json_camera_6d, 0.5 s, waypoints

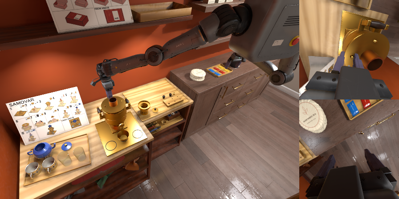R 714 -287 1337, -6 63 78, 98 -12 18, 94. L -276 -18 1064, 6 85 52, 48 43 -76, 30. Base. Camera 1732, 3 -74 -67
{"right": {"position": [0.714, -0.287, 1.337], "rotation": [-0.207, -0.769, 0.605, 0.976, -0.123, 0.178], "gripper": 0.094}, "left": {"position": [-0.276, -0.018, 1.064], "rotation": [0.874, -0.295, 0.387, 0.483, 0.432, -0.762], "gripper": 0.030}, "base": [0.000, 0.000, 0.000]}

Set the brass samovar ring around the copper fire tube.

{"right": {"position": [0.713, -0.287, 1.337], "rotation": [-0.207, -0.769, 0.605, 0.976, -0.123, 0.178], "gripper": 0.094}, "left": {"position": [-0.276, -0.012, 1.068], "rotation": [0.873, -0.294, 0.388, 0.483, 0.426, -0.765], "gripper": 0.019}, "base": [0.000, 0.000, 0.000]}
